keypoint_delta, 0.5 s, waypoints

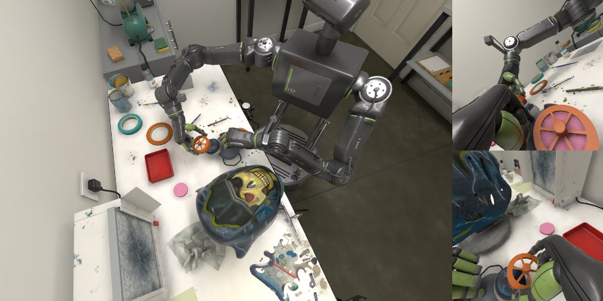R -138 694 401, 69 71 -12, -37 22 -90, 45, tips 16 7 125, 14 88 126, 6 45 63, -10 43 56, -22 41 51. L -33 715 418, -51 85 15, 81 53 -24, 0, tips 21 -45 81, 17 -48 125, 6 -43 74, -10 -41 66, -22 -39 59. Base. Camera 786, -4 88 47, 100 5 0

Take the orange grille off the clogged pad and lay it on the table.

R467505505445547465449522492t500521498i502478498m500500500r500500500l501499501 L497510501508504499507505499t500500500i502513495m500500500r500500500l500500500 B499500500
